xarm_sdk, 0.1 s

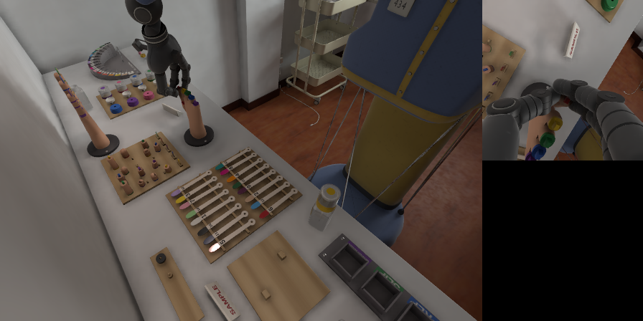R 680 -366 939, -13 -23 -96, -81 -53 24, 0, tips 0 -13 175, 15 -4 172, -15 19 178. Base. Camera 853 332 1365, -32 -58 -75, -85 53 -5
arm.set_servo_cartesian([679.5, -365.5, 939.2, 166.0, -6.9, -55.1])
arm.set_gripper_position(0)
arm.move_thumb(0.0, -13.2, 174.8)
arm.move_index(15.2, -4.3, 171.9)
arm.move_middle(-15.2, 18.9, 178.5)
base.move(0.0, 0.0, 0.0)

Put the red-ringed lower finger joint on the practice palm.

arm.set_servo_cartesian([678.1, -365.6, 930.4, 166.0, -6.9, -58.4])
arm.move_thumb(0.0, 13.7, 160.8)
arm.move_index(15.2, -14.9, 165.8)
arm.move_middle(-15.2, -15.6, 161.2)
